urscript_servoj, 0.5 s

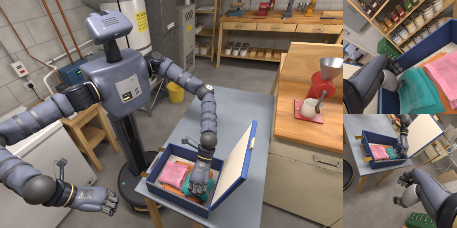R joints 106 87 -110 106 116 -58 -46, 451 -372 232, 0 1 -100, 54 84 0, 41, tips 15 19 124, 21 75 125, 4 75 125, -13 75 122, -27 77 109. L joints 65 18 -79 73 83 -45 -24, 592 -48 97, 4 -10 -99, -34 93 -11, 22, tips 16 -31 123, 21 -68 125, 4 -68 125, -13 -66 122, -27 -68 109. Torso joints 743. Base. Camera 844 -348 854, -59 49 -64, 69 72 -9
servoj([1.8502, 1.5115, -1.9147, 1.8547, 2.0259, -1.0151, -0.8096]) # right
rq_move(147) # right
set_thumb([0.015, 0.019, 0.124]) # right
set_index([0.021, 0.075, 0.125]) # right
set_middle([0.004, 0.075, 0.125]) # right
set_ring([-0.013, 0.075, 0.122]) # right
set_little([-0.027, 0.077, 0.109]) # right
servoj([1.1349, 0.3169, -1.3774, 1.2659, 1.4412, -0.7816, -0.4202]) # left
rq_move(196) # left
set_thumb([0.016, -0.031, 0.123]) # left
set_index([0.021, -0.068, 0.125]) # left
set_middle([0.004, -0.068, 0.125]) # left
set_ring([-0.013, -0.066, 0.122]) # left
set_little([-0.027, -0.068, 0.109]) # left
set_torso([0.743])
set_base([0.000, 0.000, 0.0000])

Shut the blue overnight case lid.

servoj([1.8514, 1.5117, -1.9138, 1.8548, 2.0259, -1.0169, -0.8086]) # right
rq_move(146) # right
set_index([0.021, 0.074, 0.125]) # right
servoj([1.1663, 0.3998, -1.3554, 1.3879, 1.4549, -0.8125, -0.3690]) # left
rq_move(173) # left
set_thumb([0.015, -0.024, 0.124]) # left
set_index([0.021, -0.070, 0.125]) # left
set_middle([0.004, -0.069, 0.126]) # left
set_ring([-0.013, -0.069, 0.122]) # left
set_little([-0.027, -0.071, 0.109]) # left
set_base([0.000, 0.000, -0.0006])
